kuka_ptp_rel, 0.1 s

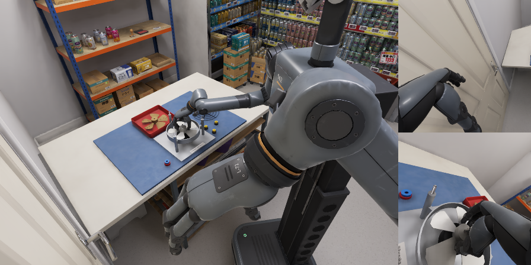R joints -16 29 2 107 14 -56 26, 464 -442 105, 1 2 -100, 94 -34 0, 44, tips 16 15 123, 26 75 125, 6 76 125, -14 43 57. L joints -5 88 50 121 94 -97 28, 429 416 615, 0 0 -100, -100 0 0, 96, tips 17 13 122, 29 -106 123, 6 -107 125, -18 -107 121. Torso joints 863. Base. Camera 459 601 946, -6 -76 -65, -99 12 -5

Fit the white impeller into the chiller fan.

R: PTP_REL {A1 -0.05, A2 0.38, A3 0.40, A4 1.54, A5 0.39, A6 -1.52, A7 0.17}
R: GRIP(44.6)
R: SET_thumb({thumb_x 0.9, thumb_y 0.8, thumb_z -0.1})
R: SET_index({index_x 0.3, index_y 1.5, index_z 0.0})
R: SET_middle({middle_x 0.0, middle_y 0.9, middle_z 0.0})
R: SET_ring({ring_x -0.1, ring_y -0.6, ring_z 1.7})
